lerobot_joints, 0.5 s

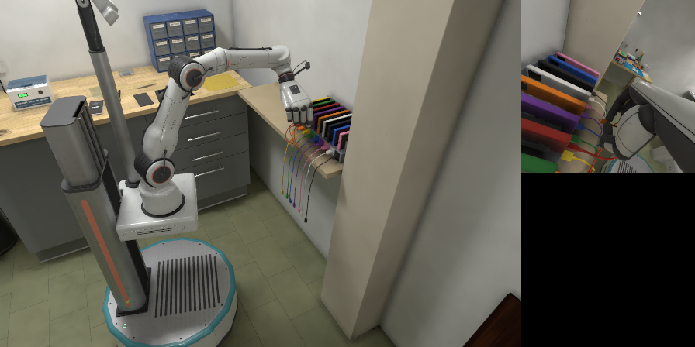R joints -28 24 77 -75 107 82, 661 137 1000, 14 -5 -99, 16 -98 7, 0, tips 24 53 154, 26 77 156, 10 64 89, -14 60 80, -31 59 72. Torso joints 392. Base. Camera 271 -1060 1728, 13 78 -61, 98 -18 -1
{"j1.pos": -27.9, "j2.pos": 24.1, "j3.pos": 77.1, "j4.pos": -74.7, "j5.pos": 106.6, "j6.pos": 81.8, "grip.pos": 0, "thumb_x.pos": 24.4, "thumb_y.pos": 53.2, "thumb_z.pos": 153.9, "index_x.pos": 26.3, "index_y.pos": 76.8, "index_z.pos": 156.4, "middle_x.pos": 9.6, "middle_y.pos": 63.8, "middle_z.pos": 88.8, "ring_x.pos": -14.0, "ring_y.pos": 60.1, "ring_z.pos": 79.6, "little_x.pos": -31.1, "little_y.pos": 59.4, "little_z.pos": 72.3, "t1.pos": 391.6, "forward.pos": 0.0, "left.pos": 0.0, "turn_left.pos": 0.0}

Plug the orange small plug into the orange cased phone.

{"j1.pos": -27.0, "j2.pos": 28.1, "j3.pos": 73.0, "j4.pos": -75.0, "j5.pos": 106.0, "j6.pos": 80.7, "grip.pos": 0, "thumb_x.pos": 27.3, "thumb_y.pos": 71.8, "thumb_z.pos": 144.0, "index_x.pos": 30.2, "index_y.pos": 58.3, "index_z.pos": 144.9, "middle_x.pos": 9.7, "middle_y.pos": 63.9, "middle_z.pos": 88.7, "ring_x.pos": -14.2, "ring_y.pos": 60.4, "ring_z.pos": 79.2, "little_x.pos": -30.5, "little_y.pos": 59.3, "little_z.pos": 72.3, "t1.pos": 391.6, "forward.pos": 0.0, "left.pos": 0.0, "turn_left.pos": 0.0}
